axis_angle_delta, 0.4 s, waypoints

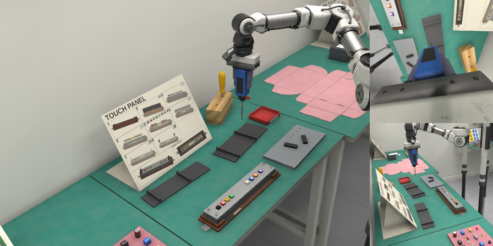R 685 75 286, 1 -1 -100, 99 15 1, 42. Base. Camera -88 1146 919, 61 -60 -52, -73 -69 -6

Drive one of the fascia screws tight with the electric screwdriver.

position: -12.2 6.4 0.2; rotation: 0.00 0.07 -1.00 8.9; gripper: 3.2
base: 0.0 0.0 0.0
